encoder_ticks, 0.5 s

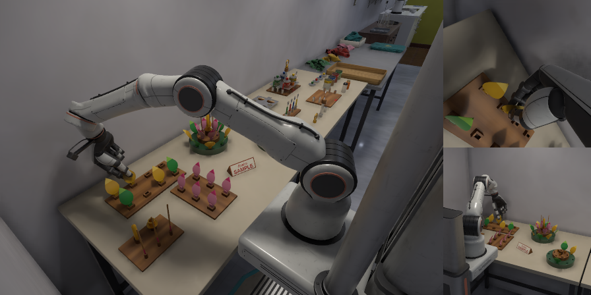R joints -22 57 56 -42 76 -9, 718 193 67, -43 -42 -80, 86 9 -51, 0, tips 21 56 177, 33 76 178, 9 75 179, -14 57 91, -30 56 82. Torso joints 551. Base. Camera -41 508 698, 53 -62 -57, -76 -65 -1
1797,2699,2687,1566,2918,1945,0,21,56,177,33,76,178,9,75,179,-14,57,91,-30,56,82,551,0,0,2048

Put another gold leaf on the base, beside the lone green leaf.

1797,2675,2674,1556,2963,1912,0,22,70,173,33,72,176,8,68,175,-14,58,83,-30,58,76,551,0,0,2048
